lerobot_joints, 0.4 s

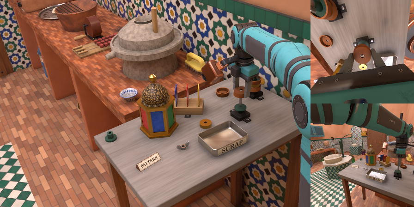R joints 36 3 99 2 74 -114, 583 -370 120, 7 -2 -100, -98 21 -7, 51. Camera -129 570 843, 67 -50 -54, -65 -75 -11
{"j1.pos": 35.9, "j2.pos": 2.9, "j3.pos": 98.7, "j4.pos": 1.7, "j5.pos": 74.4, "j6.pos": -114.2, "grip.pos": 46}

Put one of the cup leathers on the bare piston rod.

{"j1.pos": 36.1, "j2.pos": 2.5, "j3.pos": 99.9, "j4.pos": 2.6, "j5.pos": 71.9, "j6.pos": -114.7, "grip.pos": 38}
